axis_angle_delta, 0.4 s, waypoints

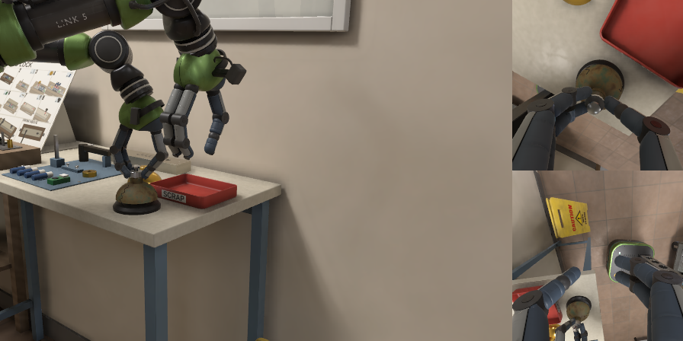R 457 -364 1054, -7 -1 -100, -98 -16 7, 45, tips 0 -31 146, 12 30 146, -12 30 146. L 502 -118 958, -6 9 -99, 58 -81 -10, 15, tips 0 15 144, 12 -15 145, -12 -17 146. Base. Camera 11 -927 1196, 70 68 -24, 70 -71 4

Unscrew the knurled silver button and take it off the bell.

right position: 0.0 0.0 0.0; gripper: 4.5; thumb: 0.0 0.0 -0.1; index: 0.0 0.0 0.0; middle: 0.0 0.0 0.0
left position: -0.2 0.0 -0.2; rotation: 0.01 0.00 -1.00 8.5; gripper: 1.9; thumb: 0.0 0.3 0.0; index: 0.0 -0.2 0.0; middle: 0.0 -0.2 0.0
base: 0.0 0.0 0.0
